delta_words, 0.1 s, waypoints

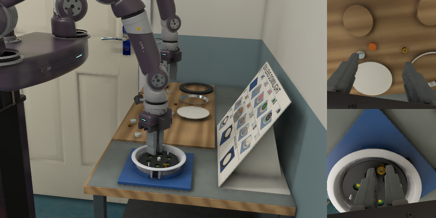R -8 503 975, 1 100 0, 67 0 75, 17. L 36 413 1414, 0 100 -1, 45 1 89, 72. Base. Camera 553, 1 36 93, 100 -4 0

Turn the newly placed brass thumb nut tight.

R right 1 away 5 ccw 37 close 1 L down 1 tipaway 0 B500499500
